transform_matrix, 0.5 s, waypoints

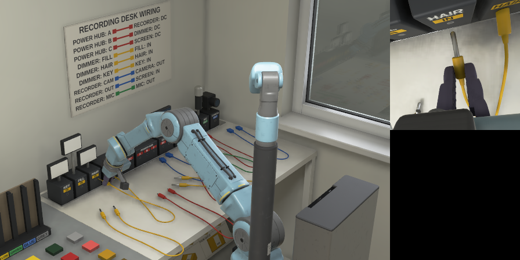R 775 -94 58, 46 -1 -89, -2 -100 0, 12. Base. Camera -699 1230 1155, 57 -71 -41, -78 -63 1
matrix: 0.890 -0.017 0.456 0.775 -0.014 -1.000 -0.009 -0.094 0.456 0.001 -0.890 0.058; gripper: 0.012
base: 0.000 0.000 0.000

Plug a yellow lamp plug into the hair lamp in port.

matrix: 0.890 -0.008 0.456 0.778 -0.006 -1.000 -0.005 -0.094 0.456 0.002 -0.890 0.049; gripper: 0.000
